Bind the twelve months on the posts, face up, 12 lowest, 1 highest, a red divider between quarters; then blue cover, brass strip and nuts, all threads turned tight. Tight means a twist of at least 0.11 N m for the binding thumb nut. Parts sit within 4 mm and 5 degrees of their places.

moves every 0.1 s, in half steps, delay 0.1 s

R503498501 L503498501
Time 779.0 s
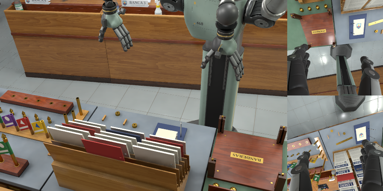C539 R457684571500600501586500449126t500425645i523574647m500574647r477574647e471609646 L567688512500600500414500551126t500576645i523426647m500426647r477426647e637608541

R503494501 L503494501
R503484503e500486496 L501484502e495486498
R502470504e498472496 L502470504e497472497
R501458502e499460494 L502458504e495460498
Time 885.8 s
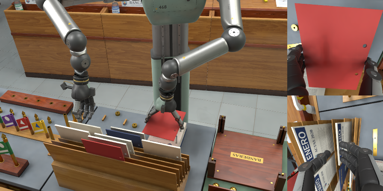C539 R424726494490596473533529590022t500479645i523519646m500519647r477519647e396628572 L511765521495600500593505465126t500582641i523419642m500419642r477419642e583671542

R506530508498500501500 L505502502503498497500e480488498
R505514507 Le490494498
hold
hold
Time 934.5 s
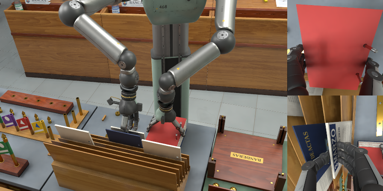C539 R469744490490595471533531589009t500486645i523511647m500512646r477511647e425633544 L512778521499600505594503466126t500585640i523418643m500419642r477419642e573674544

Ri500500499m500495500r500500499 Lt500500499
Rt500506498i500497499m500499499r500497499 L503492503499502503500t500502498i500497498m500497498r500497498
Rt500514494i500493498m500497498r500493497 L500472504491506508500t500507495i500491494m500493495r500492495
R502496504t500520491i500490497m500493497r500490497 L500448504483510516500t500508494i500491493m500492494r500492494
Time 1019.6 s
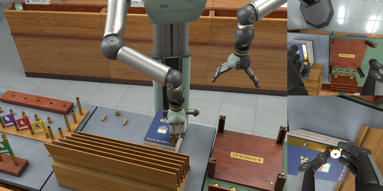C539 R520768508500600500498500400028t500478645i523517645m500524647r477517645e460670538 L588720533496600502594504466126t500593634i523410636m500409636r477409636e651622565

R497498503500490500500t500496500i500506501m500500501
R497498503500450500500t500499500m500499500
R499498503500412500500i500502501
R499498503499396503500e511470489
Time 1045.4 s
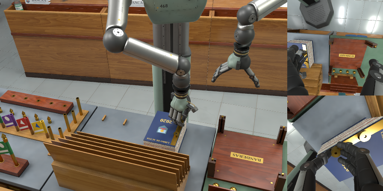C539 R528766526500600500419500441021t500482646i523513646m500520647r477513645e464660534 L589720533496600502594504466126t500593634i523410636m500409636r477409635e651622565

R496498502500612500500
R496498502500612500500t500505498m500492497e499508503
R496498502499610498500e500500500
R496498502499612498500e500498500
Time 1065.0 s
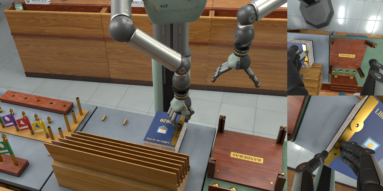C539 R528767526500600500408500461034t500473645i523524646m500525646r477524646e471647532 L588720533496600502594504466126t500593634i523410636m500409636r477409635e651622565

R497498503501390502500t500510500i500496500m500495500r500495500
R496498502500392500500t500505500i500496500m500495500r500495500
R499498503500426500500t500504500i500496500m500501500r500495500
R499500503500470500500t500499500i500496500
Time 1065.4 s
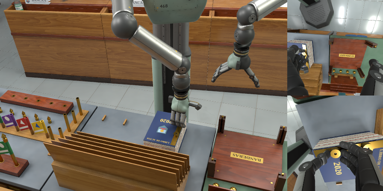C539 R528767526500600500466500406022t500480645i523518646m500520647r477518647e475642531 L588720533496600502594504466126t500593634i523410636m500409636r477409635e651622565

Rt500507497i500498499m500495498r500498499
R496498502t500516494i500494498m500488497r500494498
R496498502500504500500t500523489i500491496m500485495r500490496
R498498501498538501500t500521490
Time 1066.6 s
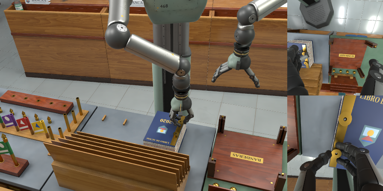C539 R528768525500600500404500527020t500483645i523511644m500521647r477510644e466656533 L589720533496600502594504466126t500593634i523410636m500409636r477409636e651622565

R494496502499614498500i500502501
R495496504499612498500t500509497m500490497
R495498504501614497500r500501501
R495498504501614497500t500509496m500491497
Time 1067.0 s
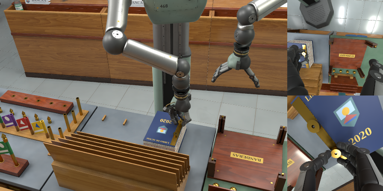C539 R527768525500600499447500585020t500482645i523512645m500520647r477511644e463662535 L588720533496600502594504466126t500593634i523410636m500409636r477409635e651622565

R496496506501614497500t500508497i500501501r500502501e496518506
R496496506502612499500t500507497m500492497e503504501
R496496506502612499500i500501500m500493498e502500499
R496496506499614498500i500501500e500500500
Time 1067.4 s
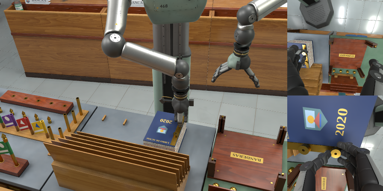C539 R527768525500600500528500596020t500482645i523514646m500520647r477512645e461666536 L588720533496600502594504466126t500593634i523410636m500409636r477409635e651622565

R498498505499612498500e502496499
R499498507501614497500e503502501
R499496507501612497500t500509497i500499500m500492498e502500499
R500496504501610497500m500491497r500499499e498502501
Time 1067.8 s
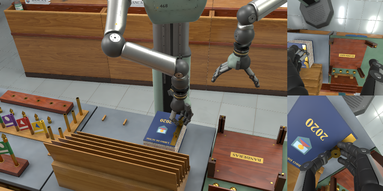C539 R527768526500600499590500544020t500482645i523514645m500520647r477513646e461666536 L588720533496600502594504466126t500593634i523410636m500409636r477409636e651622565

R500496504501610497500t500510496m500490497e502500499
R502498504501612497500t500509497e503502501
R502496504501612497500e506496498
R502496504501612497500e503502501
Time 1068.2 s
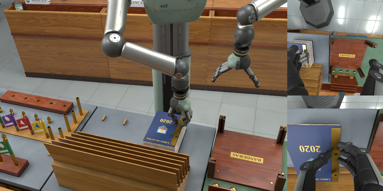C539 R526768526500600500593500463020t500483645i523513645m500520647r477511645e461666536 L588720533496600502594504466126t500593634i523410636m500409636r477409636e651622565

R501496502499612498500t500507498m500491498e502498499
R501496502499612498500t500503499m500496499
R501496502501610497500t500499500m500500499e499520507
R500498500501574497500i500501500m500501500r500501500
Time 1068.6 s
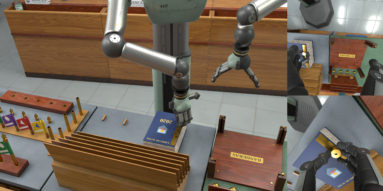C539 R527768526500600500536500407021t500483645i523513645m500521648r477511645e461667537 L588720533496600502594504466126t500593634i523410636m500409636r477409636e651622565

R498498501500530500500t500499500i500502500r500502500
Rm500501500
Rt500498499i500503500m500503499r500503500
R498498501500500500500t500493499i500507500m500505499r500507500
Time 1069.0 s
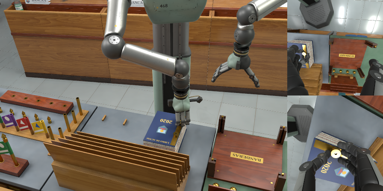C539 R527768526500600500513500401024t500481645i523515645m500522648r477513645e461669537 L588720533496600502594504466126t500593634i523410636m500409636r477409636e651622565

Rt500491499i500508500r500509501
Rt500494500i500507501m500502500r500509502
R497500503500482500500i500505501
R497500503498440501500m500499500
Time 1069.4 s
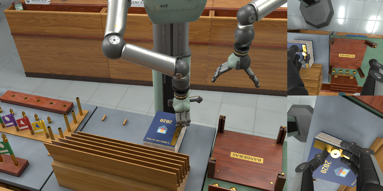C539 R527767526500600500514500401035t500474645i523522646m500526647r477522646e461669537 L588720533496600502594504466126t500593634i523410636m500409636r477409636e651622565

R496498502498402501500e508470488
R496498502501388502500r500501500
R498498501501386502500
R498500501501388502500
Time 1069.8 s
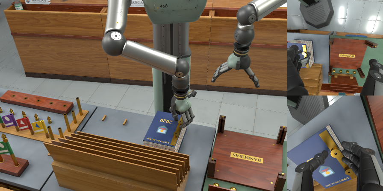C539 R527768526500600500582500443034t500473645i523524646m500525647r477524646e463663535 L588720533496600502594504466126t500593634i523410636m500409636r477409636e651622565

R496498502498388501500e513466490
R496498502498386501500
R498498501501386502500
R498500501501386502500e525464492
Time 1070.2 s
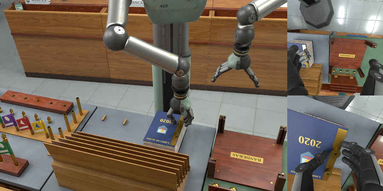C539 R527768526500600500597500523034t500473645i523524646m500525647r477524646e466656533 L588720533496600502594504466126t500593634i523410636m500409636r477409636e651622565

R498500501500386500500
R498498501500386500500
R498498501501388502500
R501498502499386503500e519482498
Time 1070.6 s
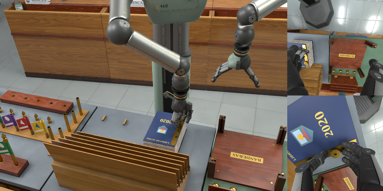C539 R527768525500600500556500583034t500473645i523524646m500525647r477524646e469650532 L588720533496600502594504466126t500593634i523410636m500409636r477409635e651622565

R501498502498386501500e506492499
R499500503500386500500e506494499
R499498503501388502500e504500500
R500498500500386500500e500502500
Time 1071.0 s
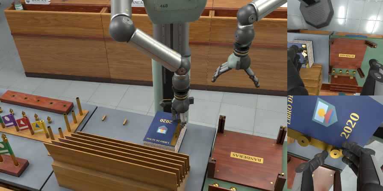C539 R528767525500600500466500594034t500473645i523524646m500525647r477524646e472647532 L588720533496600502594504466126t500593634i523410636m500409636r477409635e651622565

R499500503500386500500e506500499
R499498503498386501500e504504500
R499496503498386501500t500502500i500498500m500497500r500498500e498508501
R497498503501388502500t500506500i500494500m500493500r500494500e500502500
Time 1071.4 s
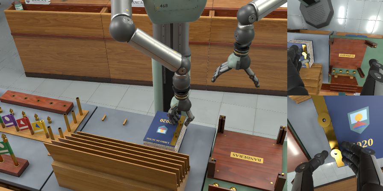C539 R528767525500600500411500545034t500473645i523524646m500525647r477524646e472647532 L588720533496600502594504466126t500593634i523410636m500409636r477409635e651622565

R499500503501388502500t500509500i500491500m500490500r500491500e504500500
R499498503500386500500t500506500i500496500m500499500r500496500e500504500
R499498503500404500500t500507498i500498499m500497498r500498499
R499500503500448500500t500513494i500496498m500492497r500495498e504500500
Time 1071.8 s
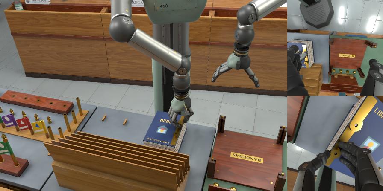C539 R528768526500600500409500459023t500480645i523518646m500521647r477518646e472647532 L588720533496600502594504466126t500593634i523410636m500409636r477409635e651622565

Rt500521489i500491496m500487495r500490496
Rm500486495
R496496502t500520491i500491497m500482494r500491497
Rm500481494
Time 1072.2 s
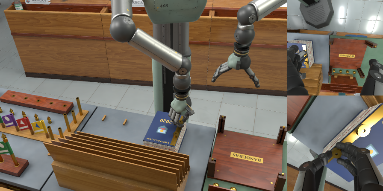C539 R528768526500600500412500452019t500485642i523510643m500521647r477509643e472647532 L589720533496600502594504466126t500593634i523410636m500409636r477409636e651622565

Rm500480494
R496496500500516500500i500498500r500498500
R495496498499554498500t500519491i500498500m500478493
R494496496499588498500r500499500
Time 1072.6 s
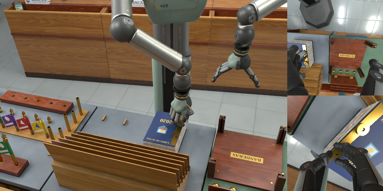C539 R528768526500600500405500468019t500486643i523505642m500522647r477505642e471649532 L589720533496600502594504466126t500593634i523410636m500409636r477409635e650622565

R492496497499600498500r500499500
R492496497499604498500i500499500m500477492r500499500
R491496499499604498500t500520491r500499500
R491496499499606498500
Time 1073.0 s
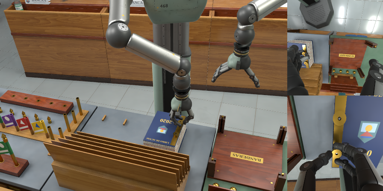C539 R528768525500600500405500532019t500485643i523504642m500521647r477504642e467654533 L589720533496600502594504466126t500593634i523410636m500409636r477409636e650622565

R492496501499604498500
R492496501499604498500t500518491m500479493
R491496504501604497500t500517492i500501501r500501501
R491496504501602497500t500516493i500502501m500480493r500502501
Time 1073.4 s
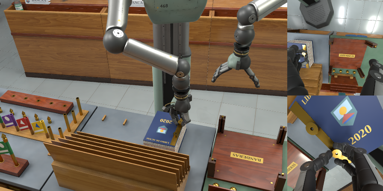C539 R527768525500600499453501588019t500485644i523504642m500521647r477503642e464661534 L588720533496600502594504466126t500593634i523410636m500409636r477409635e651622565

R493496505501604497500t500515493m500480494e490520507
R493494505499604498500t500514494i500502501m500481494e492520508
R493494505500604500500r500502501e497508503
R496496506502598499500r500501501e501506502
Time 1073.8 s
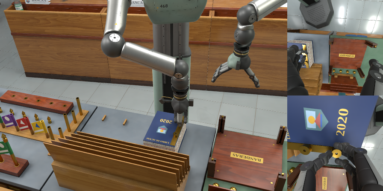C539 R526768525500600499527501596019t500485644i523506643m500521648r477505643e461666536 L588720533496600502594504466126t500593634i523410636m500409636r477409635e651622565

R496496506499580498500t500514494
R498496505499564498500e499494498
R498496505499558498500t500513495
R498494505500556500500m500482494e502500499
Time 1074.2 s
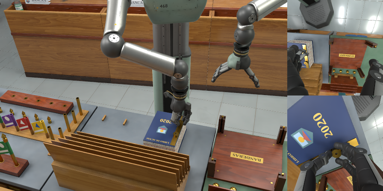C539 R526768525500600499574500567019t500485644i523506643m500521648r477506644e460667536 L588720533496600502594504466126t500593634i523410636m500409636r477409635e651622565

R497494503502556499500t500512495i500501501e504498498
R497496503502556499500t500512495r500501500e505488496
R497496503499556498500t500511496m500483495
R499496503499558498500t500510496i500501500
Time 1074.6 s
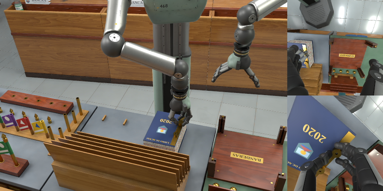C539 R526768526500600500595500532019t500484644i523507644m500521648r477506644e461666536 L588720533496600502594504466126t500593634i523410636m500409636r477409635e651622565

R499496503499558498500r500501500e502500499
R499496503500550500500m500484495r500501501e507488495
R499496503500536500500t500509497i500501501
R499496503500524500500
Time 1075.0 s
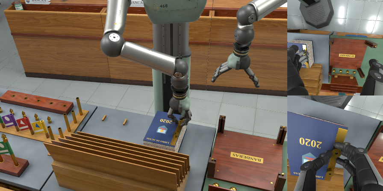C539 R526767526500600499600500493019t500484645i523508644m500521648r477508644e461666536 L588720533496600502594504466126t500593634i523410636m500409636r477409636e651622565

R499496503500520500500m500484495r500501500
R497498503500498500500m500486495
hold
hold
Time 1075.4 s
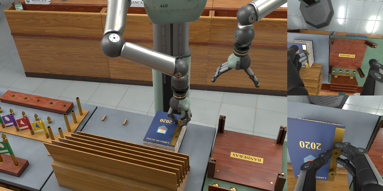C539 R526767526500600500599500488020t500484645i523509645m500521648r477508645e460666536 L588720533496600502594504466126t500593634i523410636m500409636r477409635e651622565

hold
hold
R499498503500492500500t500507497m500488496
R499498503500478500500t500503499m500495499
R497498503500452500500t500499500m500501500
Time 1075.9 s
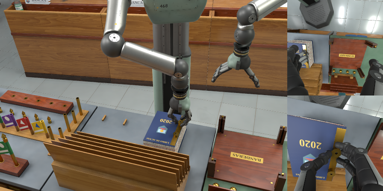C539 R526767526500600500600500496020t500484645i523509645m500521648r477509645e461666536 L588720533496600502594504466126t500593634i523410636m500409636r477409635e651622565

R497498503498432501500i500501500r500501500
R496498502498432501500t500499500i500502500m500501500r500502500
R498492501500446500500t500499500m500501500e508478492
R498472501500470500500t500497500i500504500m500502500r500503500
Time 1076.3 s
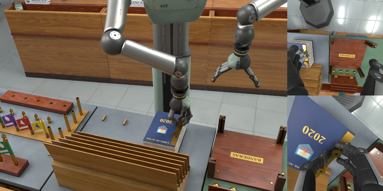C539 R526767526500600499593500538024t500482645i523510645m500523649r477510645e461663535 L588720533496600502594504466126t500593634i523410636m500409636r477409635e651622565

R496446502500488500500t500493500i500509501m500505499r500508501
R487420505500494500500t500491499i500513501m500506498r500513501e486440488
R473400507500490500500t500489500i500515502m500507499r500515502e471412488
R437406511501476502500t500488500i500515501m500509499r500515501e445410498
